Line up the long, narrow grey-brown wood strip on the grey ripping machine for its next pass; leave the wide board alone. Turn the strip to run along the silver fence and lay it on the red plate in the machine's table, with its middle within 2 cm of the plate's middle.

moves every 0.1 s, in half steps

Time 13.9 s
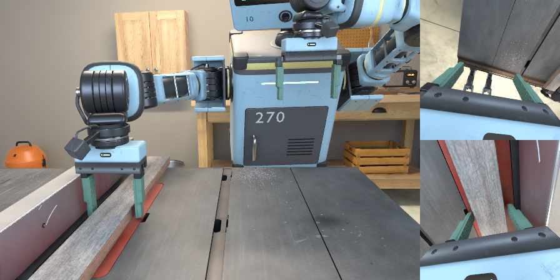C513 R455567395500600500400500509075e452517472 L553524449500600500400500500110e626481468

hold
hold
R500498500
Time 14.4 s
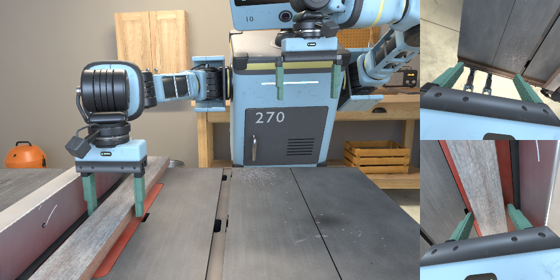C513 R455567395500600500400500509075e451517472 L553524449500600500400500500110e626481468

R501452502
R501430504
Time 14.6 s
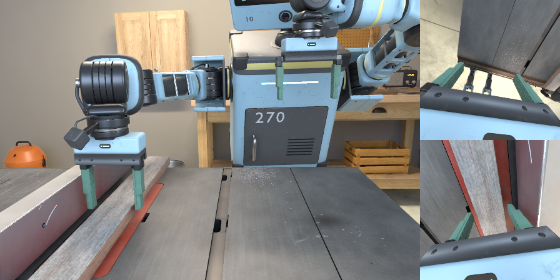C513 R455562395500600500400500509075e452515472 L553524449500600500400500500110e626481468

R510418514
R522422527e482464517
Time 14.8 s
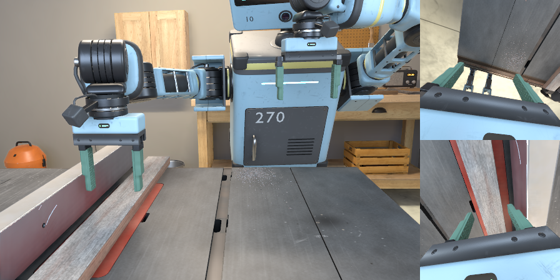C513 R456553396500600500400500508075e451511472 L553524449500600500400500500110e626481468

R530436544e465472526
R534454551
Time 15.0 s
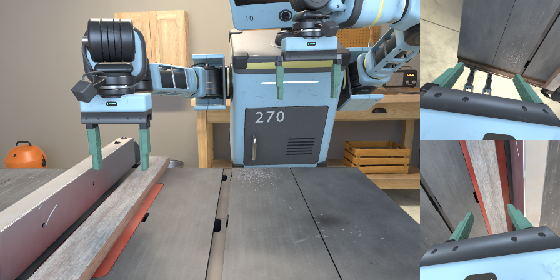C513 R459545401500600499400500508075e448508475 L553523449500600500400500500110e626480469

R528478542
R517488527
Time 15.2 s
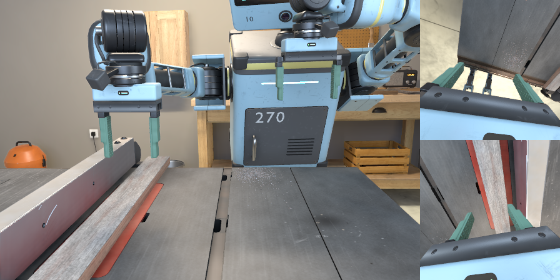C513 R462543406500600499400500508075e444508478 L553524449500600500400500500110e626481468

R509498512
hold
